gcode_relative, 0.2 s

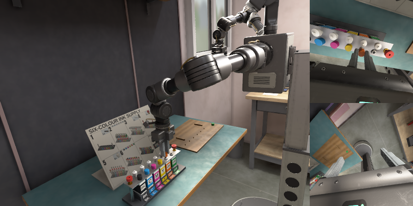R 420 -280 431, 0 -1 -100, -42 -91 0, 110. L 351 590 135, 0 0 -100, -7 -100 0, 19. Base. Camera -133 1209 606, 61 -74 -28, -78 -61 -10

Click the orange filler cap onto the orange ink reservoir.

T2 G91 G1 X-0.2 Y-0.3 Z-9.4 A0.0 B0.0 C0.0 S8.9
